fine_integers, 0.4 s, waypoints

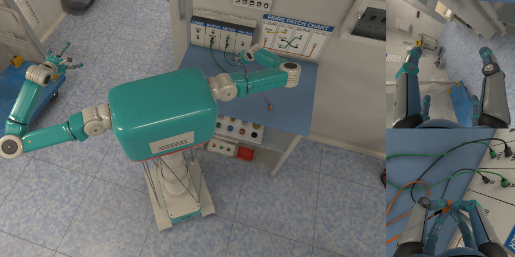R 400 -562 102, 56 1 -83, 56 -74 37, 9, tips 0 -15 120, 7 0 117, 0 7 117, -13 0 121. L 384 356 428, 80 -37 -47, -54 -79 -30, 126, tips 0 73 123, 73 0 123, 0 -73 123, -73 0 123. Base. Camera -652 70 1364, 47 -14 -87, -30 -95 -1
40031,-56231,10215,26294,10224,8144,872,0,-1530,12046,689,0,11713,0,683,11665,-1313,0,12070,38373,35638,42818,24583,-10130,15972,12610,0,7273,12312,7280,0,12308,0,-7280,12308,-7278,0,12309,0,0,0

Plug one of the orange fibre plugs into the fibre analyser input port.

42940,-57122,10297,26095,6076,8217,0,0,-713,11630,303,0,11461,0,425,11508,-413,-200,11570,38353,35643,42823,24578,-10128,15978,12610,0,7274,12311,7280,0,12308,0,-7280,12308,-7278,0,12309,-2,-4,-2
